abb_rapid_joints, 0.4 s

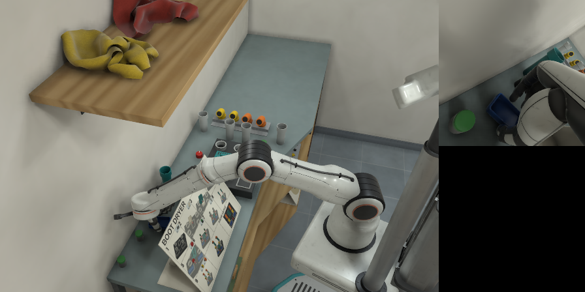R joints -29 61 67 -64 72 85, 728 224 29, -9 -7 -99, 62 -79 0, 35, tips 21 28 177, 22 106 178, 9 62 106, -14 57 94, -31 56 85. Torso joints 584. Base. Camera -11 868 1283, 42 -61 -67, -84 -55 -2
MoveAbsJ [-29.4,61.0,66.6,-64.1,71.7,84.6], vmax, fine, tool0;
g_MoveTo 35.1;
Set_thumb [21.5,27.7,176.5];
Set_index [21.6,106.0,178.2];
Set_middle [9.1,62.3,105.6];
Set_ring [-14.1,57.1,93.9];
Set_little [-30.5,55.6,84.9];
Set_torso [583.7];
Set_base [0.0,0.0,0.0];

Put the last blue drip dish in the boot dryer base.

MoveAbsJ [-29.4,61.0,66.8,-64.1,71.4,85.0], vmax, fine, tool0;
g_MoveTo 12.2;
Set_thumb [22.3,43.1,174.8];
Set_index [22.5,90.9,176.5];
Set_middle [9.2,61.3,100.6];
Set_ring [-14.1,57.1,89.9];
Set_little [-29.5,55.6,80.9];
Set_base [0.0,0.1,0.0];
